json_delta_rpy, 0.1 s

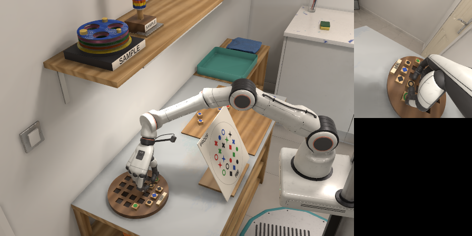R 740 159 793, -14 0 -99, 31 95 -5, 13, tips 25 40 155, 26 88 157, 9 62 98, -14 58 87, -31 57 79. Base. Camera 368 1173 1971, 18 -78 -60, -98 -22 -2

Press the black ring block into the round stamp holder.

{"arm": {"position": {"x": 0.6, "y": 2.5, "z": 2.8}, "rotation": {"roll": 0.0, "pitch": -0.7, "yaw": 0.2}, "grip": 0.21, "thumb": {"thumb_x": -0.1, "thumb_y": -1.0, "thumb_z": 0.0}, "index": {"index_x": 0.0, "index_y": 2.3, "index_z": 0.0}, "middle": {"middle_x": 0.0, "middle_y": -0.1, "middle_z": 1.3}, "ring": {"ring_x": 0.0, "ring_y": -1.1, "ring_z": 1.1}, "little": {"little_x": 0.3, "little_y": 0.0, "little_z": 1.0}}}
